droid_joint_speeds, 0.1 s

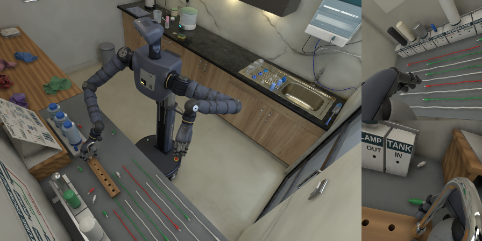R joints 54 25 -85 85 17 -62 108, 604 -63 891, 14 31 -94, 91 -42 0, 32, tips 15 23 124, 24 70 125, 7 71 125, -10 40 66, -22 39 60. L joints 106 107 -85 137 74 -83 49, 359 429 1211, 0 0 -100, -94 -34 0, 96, tips 15 12 123, 21 -106 124, 4 -106 125, -13 -107 122, -28 -104 102. Torso joints 829. Base. Camera 905 714 2079, -59 -32 -74, -57 81 11

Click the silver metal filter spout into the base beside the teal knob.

[-0.01, 0.01, 0.00, 0.01, -0.01, 0.00, 0.00, 0.67, -0.001, 0.012, 0.000, 0.000, -0.011, 0.000, -0.010, -0.012, 0.000, 0.000, 0.000, 0.000, 0.000, 0.000, 0.000, 0.00, 0.00, 0.00, 0.00, 0.00, 0.00, 0.00, 0.00, 0.000, 0.000, 0.000, 0.000, 0.000, 0.000, 0.000, 0.000, 0.000, 0.000, 0.000, 0.000, 0.000, 0.000, 0.000, 0.000, 0.000, 0.000, 0.00]
